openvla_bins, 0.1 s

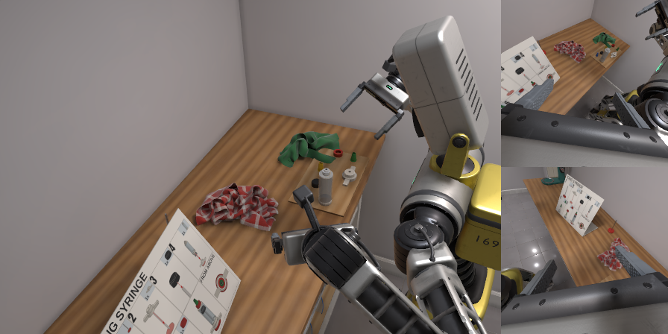R 293 -122 1134, -68 72 8, -64 -65 41, 110. L 106 123 783, -3 1 100, 99 -14 3, 110. Base. Camera 1036, -8 -78 -62

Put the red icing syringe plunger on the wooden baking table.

128 128 128 128 128 128 255 128 128 128 128 128 128 255 128 128 118
